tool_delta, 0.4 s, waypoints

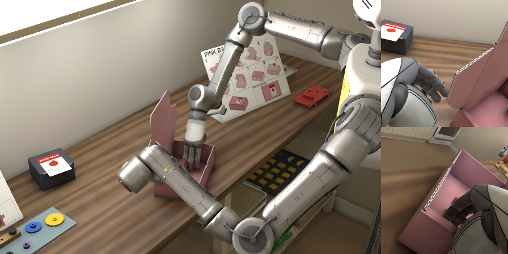R 42 1046 1498, -1 100 -3, -23 -3 -97, 51, tips 13 16 134, 25 83 135, 6 84 135, -11 85 131. L -109 944 1261, 50 68 53, 79 -12 -60, 63, tips 12 -11 134, 25 -90 135, 6 -90 135, -11 -91 131. Base. Camera 1063, 1 52 86, 100 -2 0

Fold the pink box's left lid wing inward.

R501498511503500500501t500503500i501503501m499503502r500500500 L504504503499500500499t500500500i500501500m500501500r500501500 B500500500
